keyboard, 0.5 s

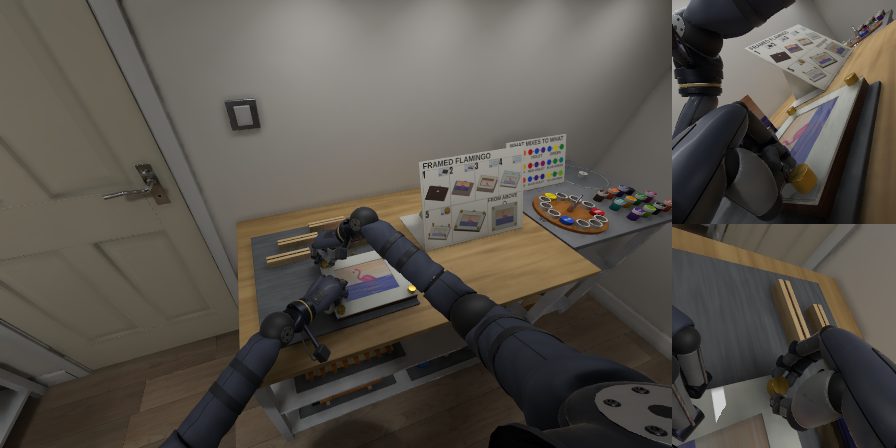R -32 602 500, 0 100 0, -91 0 41, 13, tips 13 34 123, 24 62 125, 6 61 124, -10 40 59, -21 40 54. L 23 607 388, 41 79 45, -53 61 -59, 0, tips 21 -45 80, 17 -48 124, 6 -43 75, -10 -40 66, -22 -39 60. Base. Camera 646, 0 66 75, 100 0 0

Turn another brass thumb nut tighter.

R> r1 s1 e5 x13 thumb -4 -16 7 index 1 8 3 middle 0 7 4 ring 0 1 0 little 0 1 -1 L> r1 thumb 0 1 0 index 2 3 -1
